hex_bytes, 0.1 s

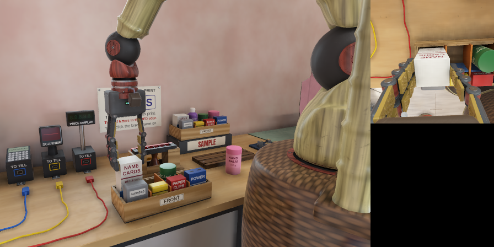R -148 245 659, 0 100 0, 86 0 50, 57. Camera 1179, 0 22 98, 100 -1 0

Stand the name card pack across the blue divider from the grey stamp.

7FE7FE875800800800988
